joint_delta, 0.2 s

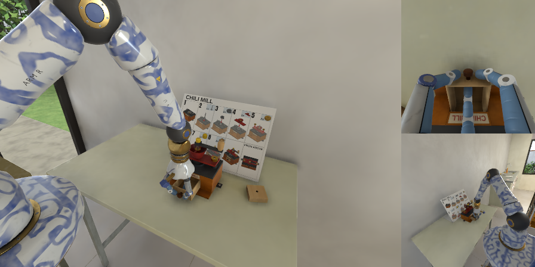R joints 31 44 8 111 -13 25 -77, 459 -180 35, 2 -1 -100, 44 90 0, 30, tips 0 -24 146, 21 12 146, -18 10 146. Torso joints 586. Base. Camera 70 -467 530, 77 43 -47, 50 -86 3

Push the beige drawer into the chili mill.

R504483505504502513498499t500501501i498499501m499500500 B500500500
